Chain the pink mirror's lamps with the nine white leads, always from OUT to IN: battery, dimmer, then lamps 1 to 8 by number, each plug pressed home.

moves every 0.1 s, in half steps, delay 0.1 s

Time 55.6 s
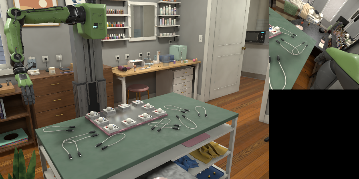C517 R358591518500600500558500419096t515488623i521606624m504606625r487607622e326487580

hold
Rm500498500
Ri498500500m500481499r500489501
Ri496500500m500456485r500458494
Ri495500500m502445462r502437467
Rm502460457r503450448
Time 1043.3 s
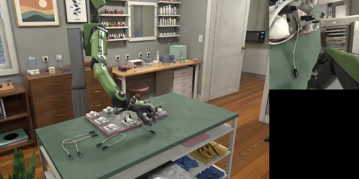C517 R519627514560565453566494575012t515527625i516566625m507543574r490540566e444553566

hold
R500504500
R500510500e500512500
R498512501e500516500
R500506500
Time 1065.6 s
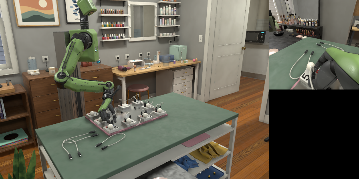C517 R464629525543582463439497421010t515529624i515565626m506544574r490540566e387579568

R495498504500504500500t500507499i501492498m500500498r500500499
R497498503500504500500t499504500i500495500m501500500r500500501
Rm500500501r500500501
Rt500502501i500498501
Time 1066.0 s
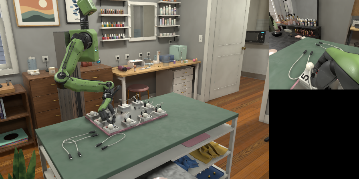C517 R464629525543582462437497422003t515533624i516559625m506544573r490540566e387579569

Rt500503500i500496500
Rt500504500i500495500r500500499
Rt501505498i501495498
Rt501512496i502488495m500500497r500500497
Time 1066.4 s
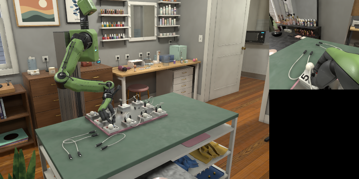C517 R464629525543582462437497422001t515534625i516558626m506544574r490540566e387579569

Rt502519493i503482492r500500497
Rt502520493i503482492m500500497r500500497
Rm500500497r500500497
Rm500500497r500500497
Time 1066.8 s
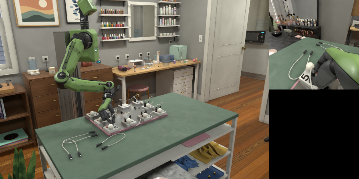C517 R464629525543582462437497422000t515536624i516556625m506544571r490540563e387579569

Rm500500497r500500497
Rm500500497r500501497
hold
Rm500500497r500501498
R498500501500498500500
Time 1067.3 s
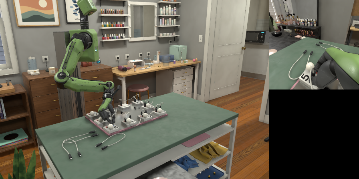C517 R464629525543582462437497422000t515535624i516556625m506544567r490541558e387579569

R498502501m500500497r500501498
R500504500500496500500
R500504500500496500500m500501498r500501499
R500506500500496500500
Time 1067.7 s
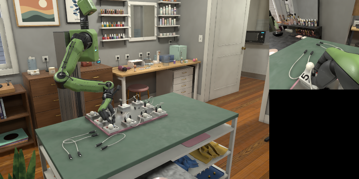C517 R464629525543582463439497421000t515536624i516556625m506545564r490542556e387578568

hold
hold
hold
hold
R499506496498498501500t503521492i504481492
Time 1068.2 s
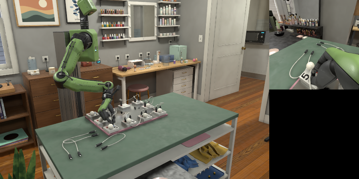C517 R464629525544582463439497420000t515536624i516556625m506546563r490543556e386578568

R499508496498496501500t503522491i504480491
R499508496500496500500i502479491
hold
hold
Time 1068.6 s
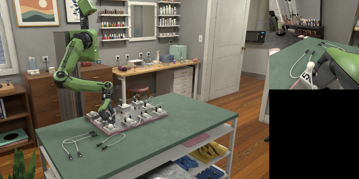C517 R464629525545582464441497419000t515537624i516557625m506545563r490543556e386577568

R499508498
hold
hold
R500510497501496502500t504522491i505477489
